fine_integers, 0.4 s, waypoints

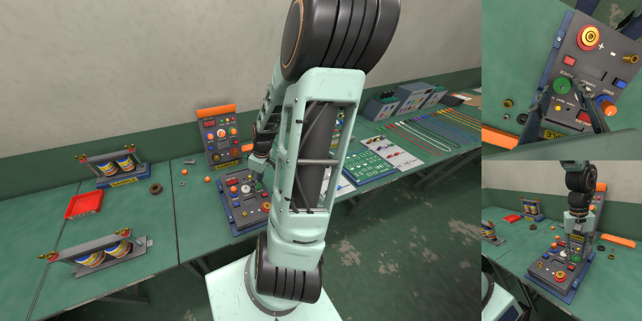R 371 -129 86, -1 0 -100, -60 80 1, 51. Base. Camera -5 105 681, 64 -26 -72, -37 -93 0
37095,-12924,8572,9952,-29710,-125,5091,0,0,0

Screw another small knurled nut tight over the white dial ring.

40045,-14864,13007,13146,-28511,-186,5091,-16,8,0
